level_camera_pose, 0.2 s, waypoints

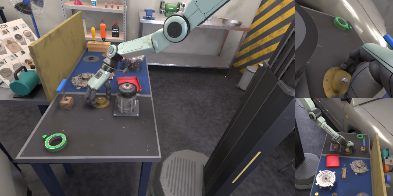R -203 559 685, 1 100 -1, -70 0 -72, 71, tips 19 12 148, 31 99 150, 8 104 149, -13 50 74. Base. Camera 582, 6 61 79, 100 -9 0
R449640421501600499430500428071t500500500i500500500m500500500r500500500 B500500500

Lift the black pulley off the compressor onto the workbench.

R449638421500600500430500429071t500499500i500501500m501498501r500498506
